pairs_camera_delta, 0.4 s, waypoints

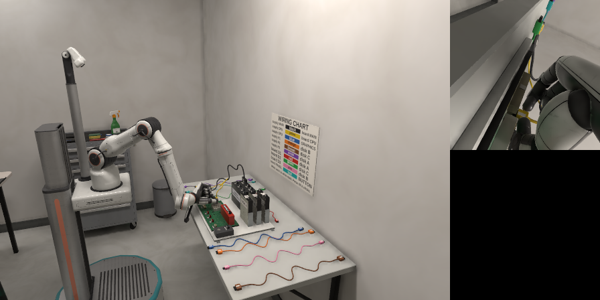R -50 292 1676, 89 16 43, -38 -27 88, 4, tips 23 49 155, 25 84 157, 9 64 89, -14 62 79, -31 59 72. Base. Camera 814, -1 -96 -29

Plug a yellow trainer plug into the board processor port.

position x=+0 y=+2 z=+0 rotation rx=-0.1 ry=+0.0 rz=+0.1 grip=-4 thumb thumb_x=+3 thumb_y=+14 thumb_z=-6 index index_x=+3 index_y=-14 index_z=-7 middle middle_x=+0 middle_y=+0 middle_z=+0 ring ring_x=+0 ring_y=+0 ring_z=+0 little little_x=+0 little_y=+0 little_z=-1 | base forward=+0 left=+0 turn_left=+0.0
